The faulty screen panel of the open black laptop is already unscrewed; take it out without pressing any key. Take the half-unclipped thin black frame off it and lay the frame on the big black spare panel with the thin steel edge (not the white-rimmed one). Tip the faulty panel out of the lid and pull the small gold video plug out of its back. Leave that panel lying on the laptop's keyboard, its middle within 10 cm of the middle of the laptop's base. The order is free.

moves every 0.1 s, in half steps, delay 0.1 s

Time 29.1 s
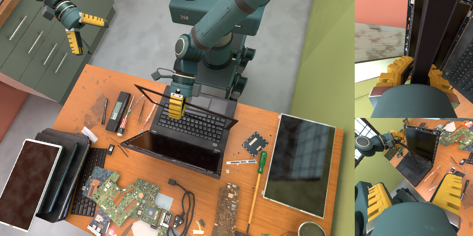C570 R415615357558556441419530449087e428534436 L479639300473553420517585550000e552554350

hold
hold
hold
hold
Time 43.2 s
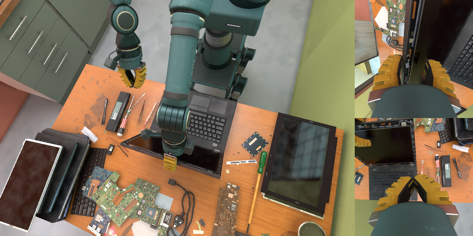C570 R445634327489585448402500521000e468530406 L477653270487590459528543586046e506572362

L515486542494500503500
L515486545493500502500
L518486551493500502500
L518488556492500503500
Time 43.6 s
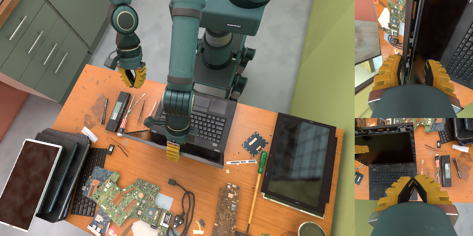C570 R445634327489585448402500521000e468530406 L479649279485587454527549583046e507562368

L518490556492502503500
L516494552493502502500
L515496545494500503500
L513498541496500501500
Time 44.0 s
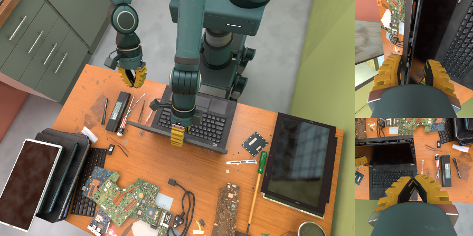C570 R445634327489585448402500521000e468530406 L482648288483584449526554580045e511552374

L512500537496500501500
L510502532496500501500
L507502527
L506502520497500500516
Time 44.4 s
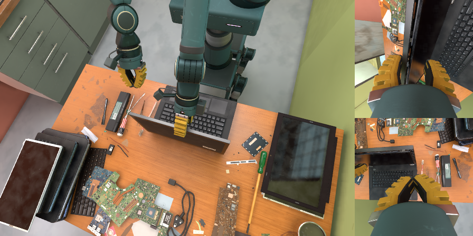C570 R445634327489585448402500521000e468530406 L484647294482582446526557578045e513547376

hold
L502502507
hold
hold
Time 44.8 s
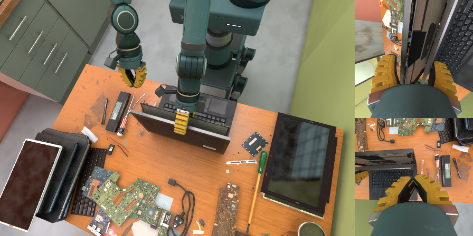C570 R445634327489585448402500521000e468530406 L485648295482582445526558578063e514547377

hold
L500496500492500503500
L501494504482500507500
L503492508475500509500
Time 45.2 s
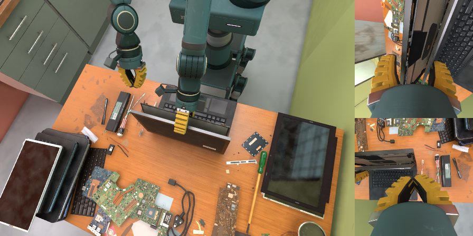C570 R445634327489585448402500521000e468530406 L485647296480578440524563574063e517545376

L506492514472500509491
L509498525475500509500
L512506534482500507482
L512514534
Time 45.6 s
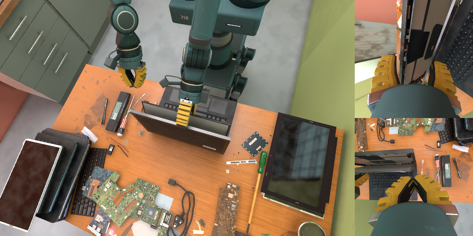C570 R445634327489585448402500521000e468530406 L487647301476565428520576561052e523543373

L509520528501500499484
L509526525508500497500
L506528523511500497491
L507524518511500497500
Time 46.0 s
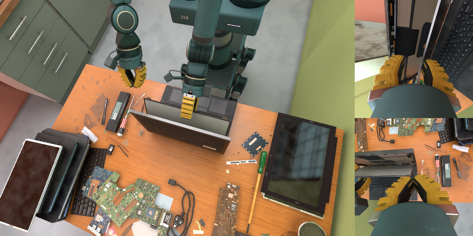C570 R445634327489585448402500521000e468530406 L488652307477568431521573565030e523544372

L506520514510500496490
L504516513508500497500
L503514511506500497490
L504514510506500497500
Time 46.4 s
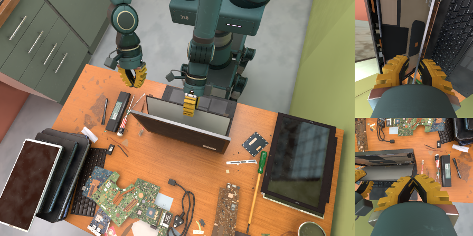C570 R445634327489585448402500521000e468530406 L489655309478572434523569568014e522544372

L503514511507500498493
L504512510506500500500
L504512510504500499494
L503512508504500499500
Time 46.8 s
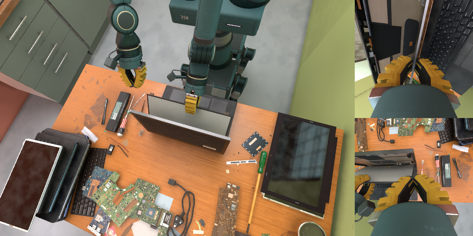C570 R445634327489585448402500521000e468530406 L490658312479575438524566571002e522545371

L502512510504500499500
L500512506
L500510503
L499508499
